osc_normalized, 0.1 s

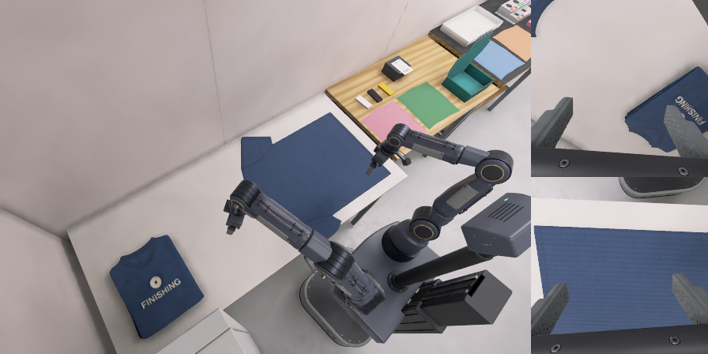R 364 -260 237, 0 0 -100, 0 100 0, 108. L 555 392 362, 17 11 -98, -55 84 0, 95. Base. Camera 243 583 1355, 32 -34 -88, -68 -73 4

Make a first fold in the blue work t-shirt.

[-0.012, -0.029, -0.034, 0.001, 0.002, -0.008, -0.23, -0.043, -0.060, -0.060, -0.005, 0.021, -0.030, 0.01, 0.000, 0.000, 0.000]
